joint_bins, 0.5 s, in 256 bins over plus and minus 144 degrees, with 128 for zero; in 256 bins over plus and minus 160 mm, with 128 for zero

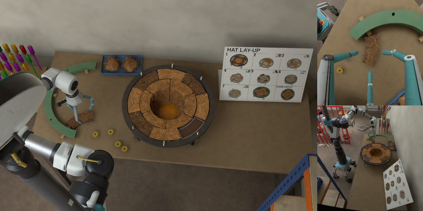R joints 106 -4 109 107 -97 -69 -31, 332 -534 74, 0 0 -100, 35 -94 0, 86, tips 0 -49 199, 43 25 199, -43 25 199. Torso joints 310. Base. Camera -336 156 1748, 17 -44 -88, -95 -31 -2

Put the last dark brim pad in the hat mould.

127 128 129 126 129 128 116 125 128 128 128 128 128 128 128 128 128 128 128 128 128
